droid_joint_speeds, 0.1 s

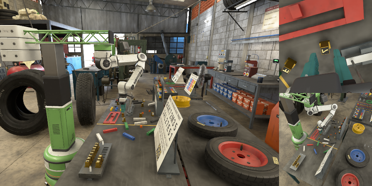R joints -39 98 145 144 -45 -53 70, 490 13 64, 0 0 -100, 10 100 0, 32. Torso joints 502. Base. Camera 703 -1382 588, -5 97 -25, 100 5 1

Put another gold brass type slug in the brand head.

[-0.11, -0.22, 0.05, -0.15, 0.09, -0.07, 0.14, 0.66, 0.016, 0.000, 0.000, 0.00]
